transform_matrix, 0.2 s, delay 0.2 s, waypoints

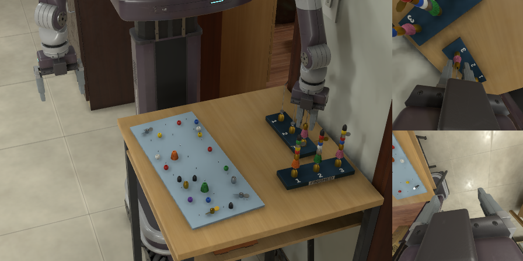R 315 -441 1025, 0 0 -100, 0 -100 0, 94. L 513 208 896, -1 0 -100, -68 -73 1, 26. Camera 1735 -584 1937, -75 28 -60, 34 94 1
right matrix: 1.000 0.000 -0.001 0.315 0.000 -1.000 0.001 -0.441 -0.001 -0.001 -1.000 1.025; gripper: 0.094
left matrix: 0.735 -0.678 -0.015 0.513 -0.678 -0.735 0.004 0.208 -0.013 0.007 -1.000 0.896; gripper: 0.026

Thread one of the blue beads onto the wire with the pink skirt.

right matrix: 1.000 0.000 0.000 0.315 0.000 -1.000 0.000 -0.441 0.000 0.000 -1.000 1.025
left matrix: 0.734 -0.679 -0.013 0.513 -0.679 -0.734 0.003 0.206 -0.011 0.007 -1.000 0.963
